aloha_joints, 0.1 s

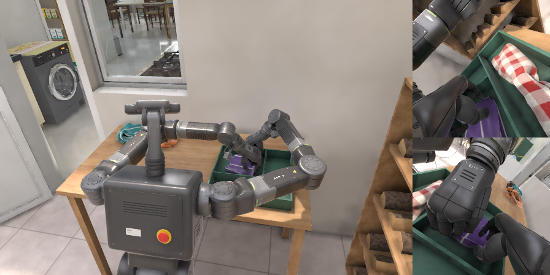R joints 110 61 -79 87 125 -88 -61, 523 -293 812, -8 0 -100, -1 100 0, 11, tips 15 28 125, 15 66 126, 6 43 74, -10 40 66, -21 39 60. L joints 120 -15 -89 77 88 -54 2, 440 -293 809, 20 1 -98, 1 100 1, 11, tips 15 -28 125, 15 -65 126, 6 -43 74, -10 -40 66, -22 -39 60. Torso joints 91. Base. Camera -551 -347 1605, 82 21 -53, 20 -98 -6
[2.090, -0.270, -1.562, 1.339, 1.534, -0.938, 0.039, 0.11, 0.015, -0.028, 0.125, 0.015, -0.065, 0.126, 0.006, -0.043, 0.074, -0.010, -0.040, 0.066, -0.022, -0.039, 0.060, 1.912, 1.073, -1.385, 1.510, 2.173, -1.543, -1.067, 0.12, 0.015, 0.028, 0.125, 0.015, 0.066, 0.126, 0.006, 0.043, 0.074, -0.010, 0.040, 0.066, -0.021, 0.039, 0.060, 0.091, 0.000, 0.000, 0.000]

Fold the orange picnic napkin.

[2.106, -0.286, -1.538, 1.309, 1.552, -0.959, 0.022, 0.11, 0.015, -0.028, 0.124, 0.015, -0.065, 0.125, 0.006, -0.043, 0.074, -0.010, -0.040, 0.066, -0.021, -0.039, 0.060, 1.926, 1.075, -1.376, 1.492, 2.178, -1.573, -1.070, 0.12, 0.015, 0.028, 0.124, 0.015, 0.066, 0.126, 0.006, 0.043, 0.074, -0.010, 0.040, 0.066, -0.021, 0.039, 0.059, 0.091, 0.000, 0.000, 0.000]
